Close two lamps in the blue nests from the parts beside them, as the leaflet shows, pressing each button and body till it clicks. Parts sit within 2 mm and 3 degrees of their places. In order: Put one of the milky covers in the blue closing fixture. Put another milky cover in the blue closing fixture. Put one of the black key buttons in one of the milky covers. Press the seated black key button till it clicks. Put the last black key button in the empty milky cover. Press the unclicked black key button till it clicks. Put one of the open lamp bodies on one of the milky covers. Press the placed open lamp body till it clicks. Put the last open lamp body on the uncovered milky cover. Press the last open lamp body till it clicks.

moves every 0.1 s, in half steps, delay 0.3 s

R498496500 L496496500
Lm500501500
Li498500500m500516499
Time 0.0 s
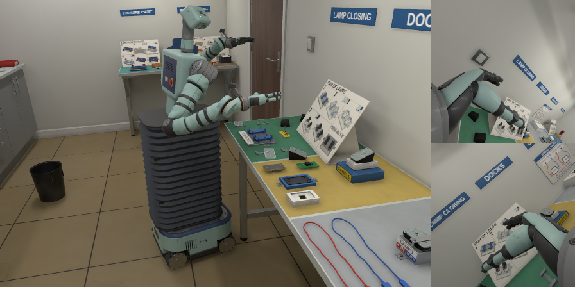C523 R553596613558495582581495442081t513490603i518589604m503590605e447631614 L540556759525497403403506475081t513510603i518411604m503411605e463601838

Li496500500m500537488
Li496500500m501547468
Li497500500m502536463
Lm501516473
Lm501504488
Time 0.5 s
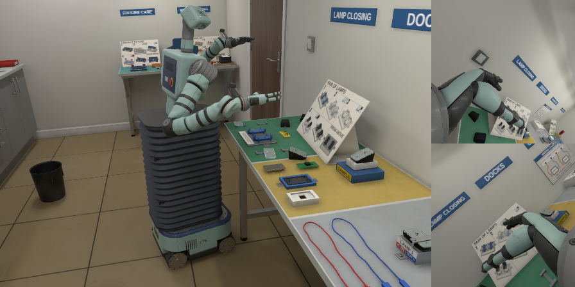C523 R553596613558496582581495442081t513490603i518589604m503590605e447631614 L540556759525497403403506475073t513510603i515411604m503438599e463601838

Lm500501494
Lm500500496
B499498500
B498494501
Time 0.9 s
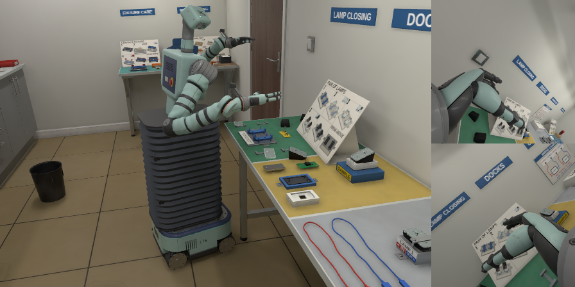C523 R553596613558496582581495442081t513490603i518589604m503590605e447631614 L540556759525497403403506475061t513510603i513411604m505463566e463601838

B496488502
R498500494 B494481503
L500496490 B492475504
B490469505
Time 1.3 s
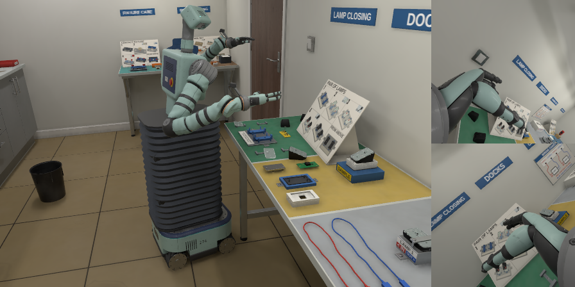C523 R554596612558496582582495442081t513490603i518589604m503590605e447631613 L540556759525496403403506475061t513511603i513411604m505463563e463601837

B488464506
B487459507
B485454507
L500498496 B483449508
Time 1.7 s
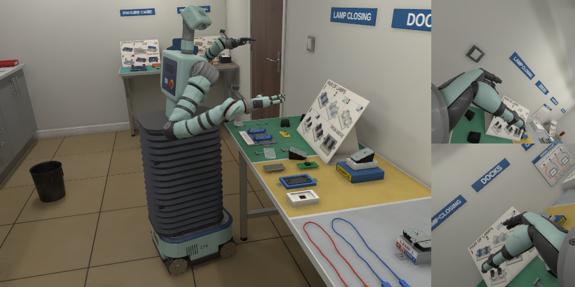C523 R557596598556496583582495444081t513490603i518589604m503590605e450631598 L541556745527497404404506473061t513511603i513411604m505463563e462601822

B482445509
B481441509
B480438509
B480436510
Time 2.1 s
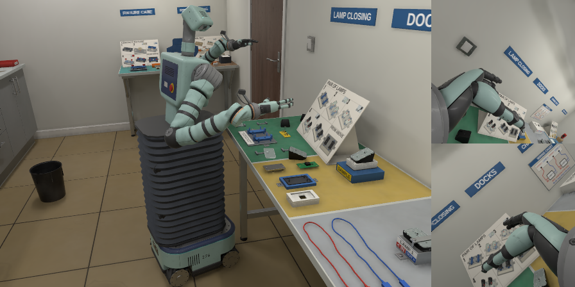C523 R561596581554496584584495445081t513490603i518589604m503590605e454631581 L542556727529497404404506471061t513511603i513411604m505463563e462601805

B479434511
B478432511
R498498498 B478431511
B478431511
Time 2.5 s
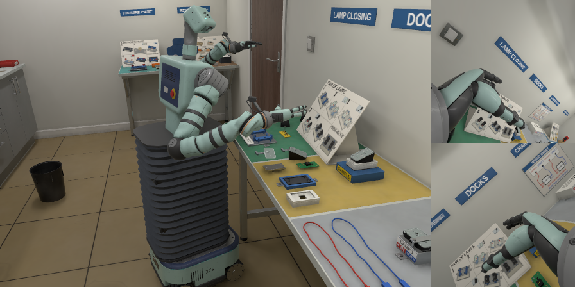C523 R569596552552496586585495448081t513490603i518589604m503590605e463631546 L545556698532497405405506468061t513511603i513411604m505463563e462601770

B478432511
B479433510
B479434510
B479436510
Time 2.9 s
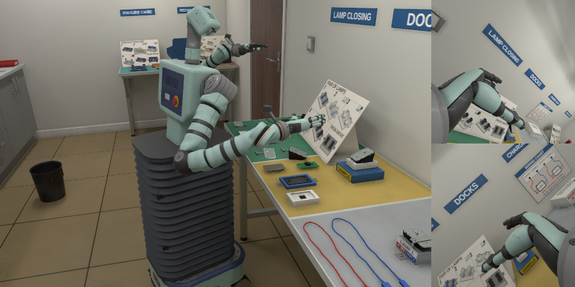C523 R577596528549495587587495451081t513490603i518589604m503590605e470631523 L549556672535497406406506465061t513511603i513411604m505463563e463601746

B480438510
B482442509
B483445509
B484449508
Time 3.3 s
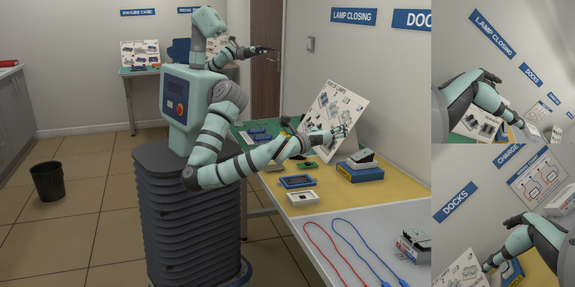C523 R587596499546495589589495454081t513490603i518589604m503590605e481631486 L554556642538497408408506462061t513511603i513411604m505463563e466601710

B485454507
B486460507
B488465506
B490470505
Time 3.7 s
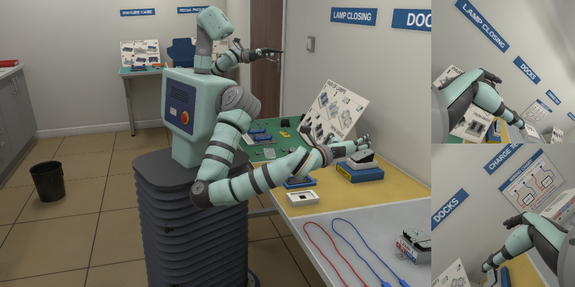C523 R595596479544495590590495456081t513490603i518589604m503590605e489631464 L559556621540497408409506460061t513511603i513411604m505463563e469601687

B492476504
B494482503
B496488502
B499494501
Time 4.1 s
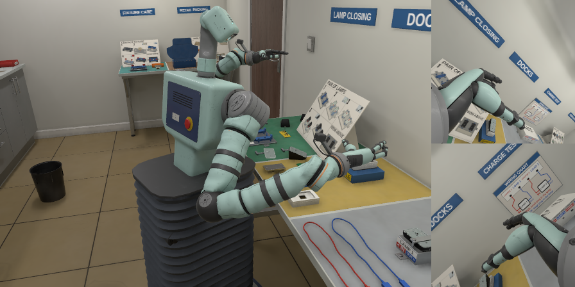C523 R599596468542495590590495457081t513490603i518589604m503590605e494631452 L561556610542497409409506458061t513511603i513411604m505463563e470601675

hold
hold
hold
hold
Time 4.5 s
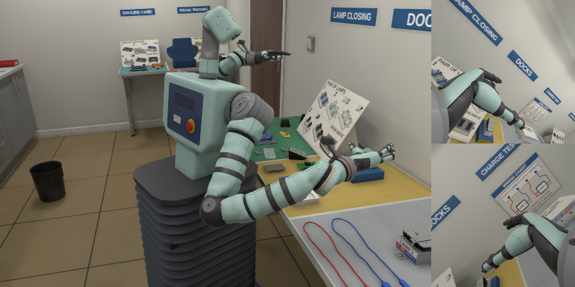C523 R601596464542495591591495458081t513490603i518589604m503590605e496631447 L562556606542497409410506458061t513511603i513411604m505463563e471601669

hold
R498496498 L498494498
R496484498e494480490 L496484498e492478500
R496468498e490458484 L494466498e486452500
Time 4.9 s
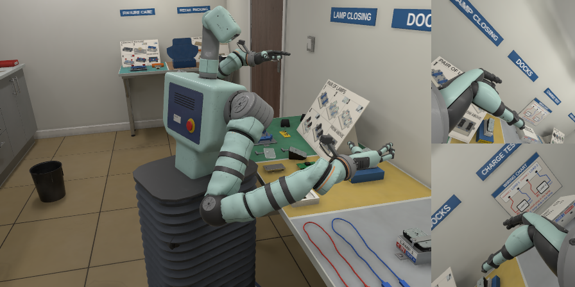C523 R601596465542496591591495458081t513490603i518589604m503590605e496631447 L562556606542497409410506458061t513511603i513411604m505463563e471601669

R494454498502500498500e490444480 L492450496502500498500e482436496
R496446498e492438476 L494446496e484432496
R498444498e496438474 L498446498500500500500e488434496
R500450500e496446478 L500452502e490442496
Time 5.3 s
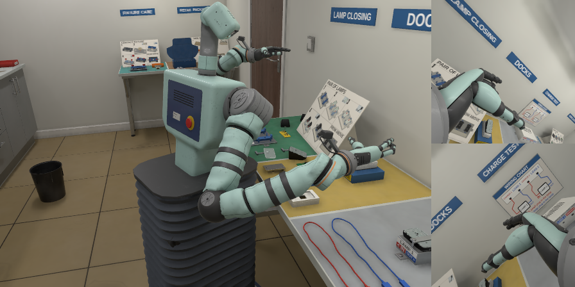C523 R601590464542495591591495458081t513490603i518589604m503590605e494623444 L561549606542497409410507458061t513511603i513411604m505463563e469592669

R500460502e496454486 L500462502e490452494
R500462502e496456488 L500464502e490454494
R500462502498500500500e498454488 L500462502e490452494
R498468500e496458492 L500470502e488454494
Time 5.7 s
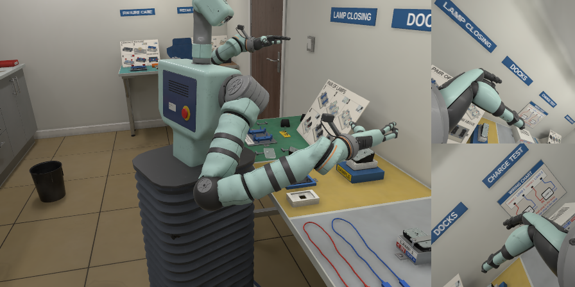C523 R601580464542494591591495458081t513490603i518589604m503590605e494614440 L561540606542497409409507458061t513511603i513411604m505463563e467581669

R498482500e496472496 L502486502500500502500e490470496
R500496500500500502500e498488498 Le496490500
hold
hold
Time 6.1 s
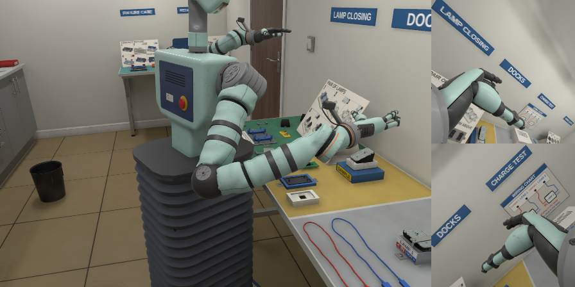C523 R601574465542495591591494458081t513490603i518589604m503590605e493603437 L561534606542497409409507458061t513511603i513411604m505463563e464570667

hold
L496514498508500502500t500499500i500501500
L494538496518500504500t500494501i500506501
L492562496528500504500t500491499i500511497
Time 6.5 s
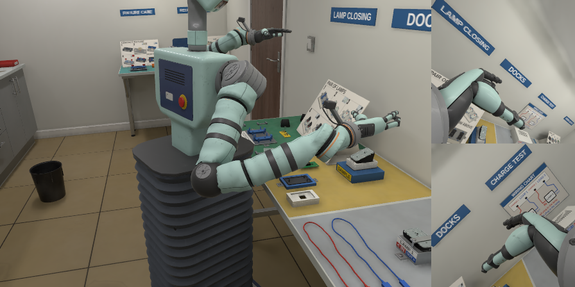C523 R601574465542495591591495458081t513490603i518589604m503590605e493603437 L562534606542497409409506458061t513511603i513411604m505463563e464570667

L492580494536500506500t500488494i500515489
L492594494544500509500t500487488i500512488
L492604492548502511500t501485495i500507501m500500499
L492608490548504511500t500500498i500499499
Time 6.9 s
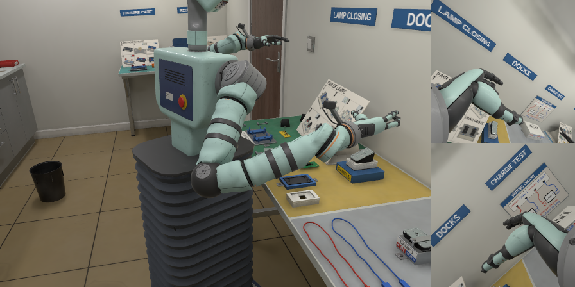C523 R601574464542495591591495458081t513490603i518589604m503590605e493603437 L561545606542513410409511459048t513503604i513421603m505463563e462570668

L492606490548506511500t500500496i500500496
L494606490550506511500t500494498i501508496m500500499
L494608490550506511500t499502498i499499498m500500501
L492608490548506513500t500500499i500499500m500500501
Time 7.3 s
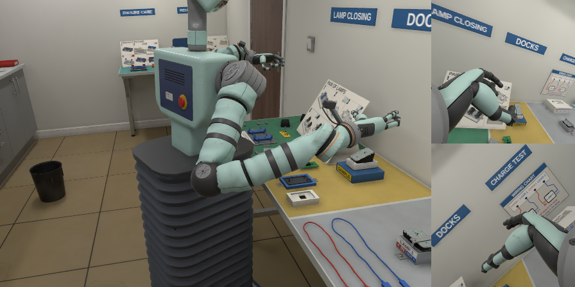C523 R601574465542495591591495458081t513490603i518589604m503590605e493603437 L559573604537550422407517467033t513493596i513430595m505463562e459571667

L492608490548508513500t500492499i501508497m500500499
R498496500 L494608488548508513500t500501498i500499498m501500500
L494608488548508515500t500499500i500501499
L494608488546510515500t500505498i499494500m500500501
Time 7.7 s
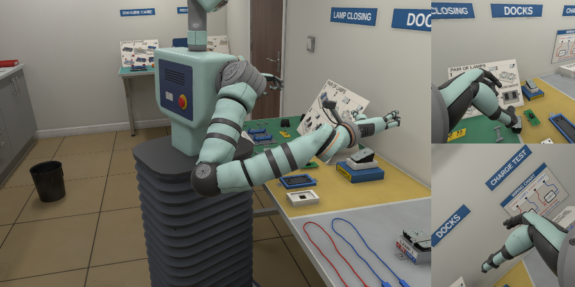C523 R601574464542495591591495458081t513490603i518589604m503590605e493603437 L558596603529575441404519477031t513491594i513431594m505463562e462576666

L494610488546510515500
L494610488546508517500
L494608488544510517500
L494598490538510516500
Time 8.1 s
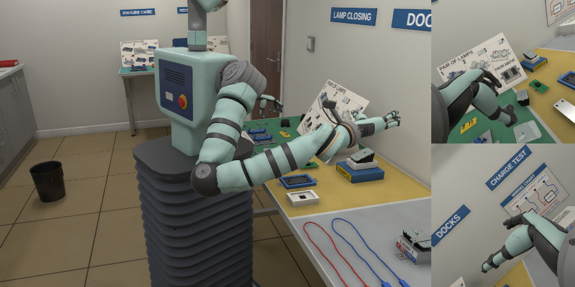C523 R601574464542495591591495458081t513490603i518589604m503590605e493603437 L556625601515595473401513492031t513490592i513431592m505463562e471587661

L494586492530506512500e532534470
L496564494520504508500
L498540496512502506500
L498518498
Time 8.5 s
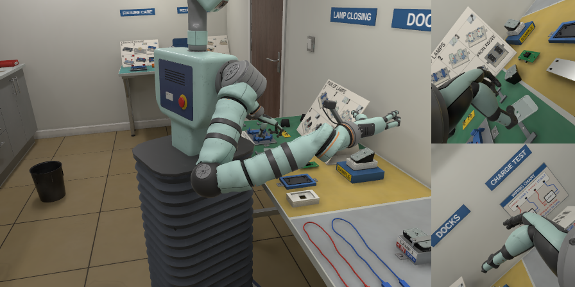C523 R601574464542495591591495458081t513490603i518589604m503590605e493603437 L555647599503600501400503501032t513491591i513430592m505463562e479596654

L498504500502500500500
hold
hold
hold
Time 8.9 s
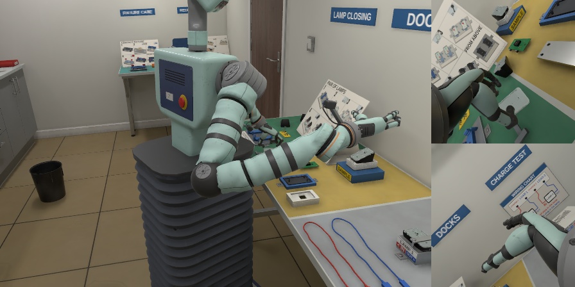C523 R601574464542495591591495458081t513490603i518589604m503590605e493603437 L555653599500600507400500502032t513491591i513430592m505463562e481598651

hold
hold
hold
L498496502
L496494502
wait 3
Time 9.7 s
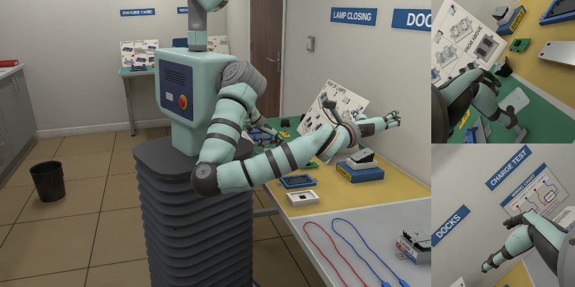C523 R601574464542495591591495458081t513490603i518589604m503590605e493603437 L555653599500600507400500502032t513491591i513430592m505463562e481598651

L498514504510500500500t500501501i500498501
L498530510520498500500
L500536510522498500500i500499501
L498534508520498500500
L498528506512498500500
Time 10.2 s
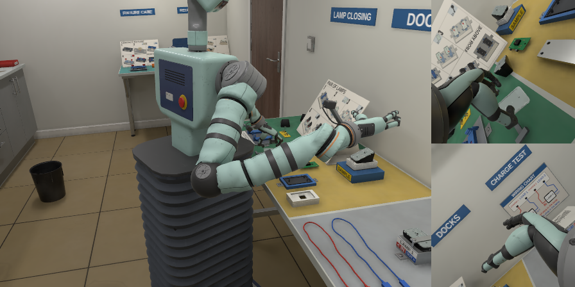C523 R601574464542495591591495458081t513490603i518589604m503590605e493603437 L554655600500600510400500502032t513492592i513430592m505463562e481599651

L498520502
L498510500
hold
hold
